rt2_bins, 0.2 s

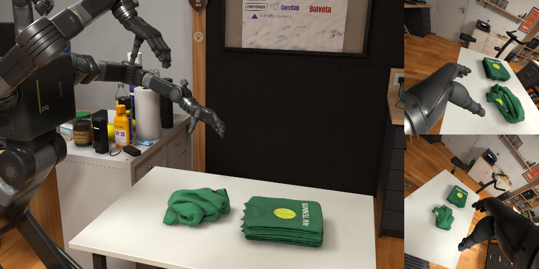R 437 4 1301, 0 0 -100, 100 0 0, 96, tips 15 -12 123, 21 106 124, 4 106 125, -13 107 122, -28 104 102. L 519 305 997, 25 -79 -56, -95 -30 0, 96, tips 15 12 123, 21 -106 124, 4 -106 125, -13 -107 122, -28 -104 102. Base. Camera 1019 -1234 1531, -30 90 -32, 95 32 0

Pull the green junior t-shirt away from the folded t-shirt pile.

0 128 128 128 128 128 128 0 128 128 128 128 128 128 128 128 128 128 128 128 128 128 128 154 126 127 142 88 129 0 128 128 128 128 128 128 128 128 128 128 128 128 128 128 128 128 128 128
